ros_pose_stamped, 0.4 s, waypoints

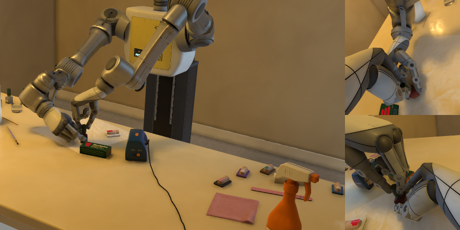R 733 100 21, -50 63 -59, 78 63 0, 6, tips 16 35 133, 17 67 135, 7 48 67, -11 46 60. L 731 100 63, 1 0 -100, -61 79 -1, 1, tips 16 -37 134, 17 -62 135, 7 -47 72, -11 -45 63. Camera 1949 1024 637, -85 -41 -32, -46 88 8
right_pose: {position: {x: 0.7330, y: 0.0998, z: 0.0211}, orientation: {x: -0.385, y: -0.804, z: -0.198, w: 0.408}}
right_gripper: {position: 0.0063}
right_thumb: {thumb_x: 0.0161, thumb_y: 0.0353, thumb_z: 0.1335}
right_index: {index_x: 0.0172, index_y: 0.0673, index_z: 0.1346}
right_middle: {middle_x: 0.0070, middle_y: 0.0483, middle_z: 0.0673}
right_ring: {ring_x: -0.0109, ring_y: 0.0462, ring_z: 0.0599}
left_pose: {position: {x: 0.7314, y: 0.1002, z: 0.0628}, orientation: {x: -0.324, y: 0.946, z: -0.002, w: 0.004}}
left_gripper: {position: 0.0012}
left_thumb: {thumb_x: 0.0164, thumb_y: -0.0373, thumb_z: 0.1336}
left_index: {index_x: 0.0171, index_y: -0.0622, index_z: 0.1353}
left_middle: {middle_x: 0.0072, middle_y: -0.0471, middle_z: 0.0723}
left_ring: {ring_x: -0.0110, ring_y: -0.0446, ring_z: 0.0632}

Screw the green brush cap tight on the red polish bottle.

right_pose: {position: {x: 0.7323, y: 0.1005, z: 0.0178}, orientation: {x: -0.386, y: -0.804, z: -0.196, w: 0.408}}
right_gripper: {position: 0.0000}
right_thumb: {thumb_x: 0.0171, thumb_y: 0.0673, thumb_z: 0.1195}
right_index: {index_x: 0.0232, index_y: 0.0340, index_z: 0.1179}
right_ring: {ring_x: -0.0109, ring_y: 0.0460, ring_z: 0.0603}
left_pose: {position: {x: 0.7309, y: 0.1004, z: 0.0625}, orientation: {x: -0.097, y: 0.995, z: -0.003, w: 0.001}}
left_gripper: {position: 0.0000}
left_thumb: {thumb_x: 0.0184, thumb_y: -0.0614, thumb_z: 0.1238}
left_index: {index_x: 0.0217, index_y: -0.0378, index_z: 0.1239}
left_middle: {middle_x: 0.0072, middle_y: -0.0482, middle_z: 0.0685}
left_ring: {ring_x: -0.0110, ring_y: -0.0458, ring_z: 0.0603}
